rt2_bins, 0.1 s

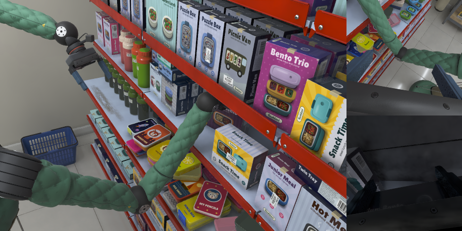R 789 -810 166, 86 -46 -24, -47 -88 0, 109. L 494 -309 293, -24 -66 -71, -94 35 0, 110. Camera -437 -847 832, 81 21 -55, 27 -96 4

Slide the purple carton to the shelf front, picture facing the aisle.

0 126 134 127 128 128 128 3 128 128 128 128 128 128 0
